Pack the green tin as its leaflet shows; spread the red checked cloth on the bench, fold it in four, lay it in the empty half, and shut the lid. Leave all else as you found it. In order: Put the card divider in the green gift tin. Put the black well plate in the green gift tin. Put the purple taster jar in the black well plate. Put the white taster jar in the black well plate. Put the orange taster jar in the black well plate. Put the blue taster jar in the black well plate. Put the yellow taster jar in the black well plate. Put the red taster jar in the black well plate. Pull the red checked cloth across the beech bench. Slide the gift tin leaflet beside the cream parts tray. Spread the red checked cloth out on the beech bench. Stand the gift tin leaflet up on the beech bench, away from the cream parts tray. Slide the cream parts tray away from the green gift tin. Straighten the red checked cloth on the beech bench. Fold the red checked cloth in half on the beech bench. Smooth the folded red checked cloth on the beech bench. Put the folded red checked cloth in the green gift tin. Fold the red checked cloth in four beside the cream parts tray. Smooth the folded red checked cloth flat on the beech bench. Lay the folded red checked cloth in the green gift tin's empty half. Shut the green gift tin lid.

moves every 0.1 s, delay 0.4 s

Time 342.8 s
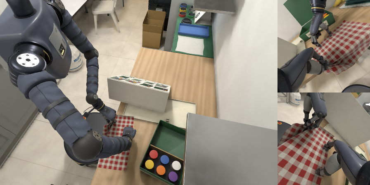C554 R481746343500600500512500599074t515502624i524592625m506591625r490540566l478539559e458627293 L452744367500599489407504536000t512461625i526454624m507448626r490457556l478458551e420675460

R519501493499504496500 L505500501500502500500
R518501493499504496500t499500501m499500501 L512500503501505500500
R518502492499504496500 L519500504502507499500
R518502492499504496500 L523500505502508499500
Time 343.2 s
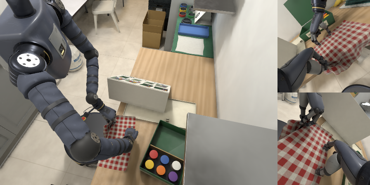C554 R485746341504600500516499599075t515502624i524592625m507593625r490540566l478539559e456628292 L452744367500599489407504536000t512461625i526454624m507448626r490457556l478458551e420675460

R518502492499504495500 L523500504501509500500
R518502493500503495500t499502500i500497500m500499499 L523500504501509500500
R516502493500503496500t500507500i500495500m500497499r500501498l501500498 L522500504502508499500e520489503
R515502494500503497500t500512500i500494500m500495499r500500497 L519500504502507499500
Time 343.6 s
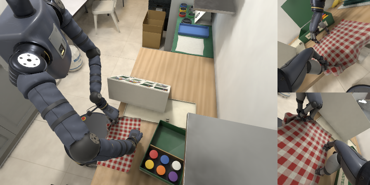C554 R493746339509600499522499598076t516501625i524592625m506593626r490540566l478539559e456629292 L457744369500600491410504543000t512461625i526454624m507448626r490457556l478458551e423673461

R513502494500503497500t499504500i500498500m500499500l501501497 L516499503501506500500
Rt499501500i500499500m501500500r500500497 L509500501
Rt499500500i500498500m500499500r500501499l500500499 L503500500500501500500
R501503499i500498500r500501500l500499501
